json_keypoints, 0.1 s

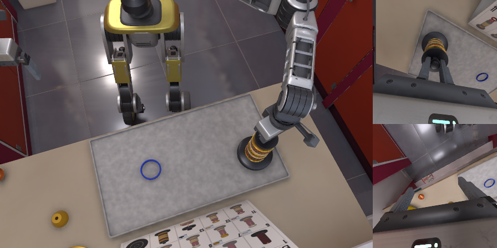R 360 -299 1091, 0 0 -100, 0 100 0, 110. L 519 387 993, 0 0 -100, 47 -88 0, 22. Base. Camera 794 137 1738, -39 2 -92, 4 100 1
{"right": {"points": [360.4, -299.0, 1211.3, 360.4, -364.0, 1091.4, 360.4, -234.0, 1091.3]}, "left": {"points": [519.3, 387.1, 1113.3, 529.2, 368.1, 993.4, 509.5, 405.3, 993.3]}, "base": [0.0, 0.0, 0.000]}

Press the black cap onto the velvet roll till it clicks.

{"left": {"points": [519.2, 387.0, 1107.3, 526.9, 372.5, 987.4, 511.8, 400.9, 987.3]}, "base": [-0.2, -0.1, 0.000]}
